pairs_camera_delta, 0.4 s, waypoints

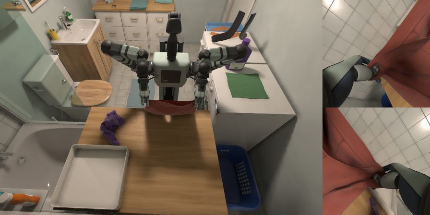R -86 -32 911, 0 71 71, 7 71 -70, 0, tips 19 57 95, 18 70 108, 4 31 101, -11 56 102. L 207 -27 901, -3 71 71, 13 -70 70, 0, tips 20 -58 94, 16 -69 108, 5 -29 99, -10 -56 103. Base. Camera 1821, 0 -58 -81

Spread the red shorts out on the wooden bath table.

R: position x=-1 y=+51 z=+6 rotation rx=+2.0 ry=+0.0 rz=+0.5 grip=+1 thumb thumb_x=-1 thumb_y=+14 thumb_z=-13 index index_x=-1 index_y=-14 index_z=-1 middle middle_x=+1 middle_y=-6 middle_z=-5 ring ring_x=+0 ring_y=+0 ring_z=+0 | L: position x=-1 y=+51 z=+6 rotation rx=+2.1 ry=+0.4 rz=-0.3 thumb thumb_x=-1 thumb_y=-13 thumb_z=-12 index index_x=+0 index_y=+14 index_z=-1 middle middle_x=+0 middle_y=+2 middle_z=-2 ring ring_x=+0 ring_y=+0 ring_z=+0 | base forward=+0 left=+0 turn_left=+0.0
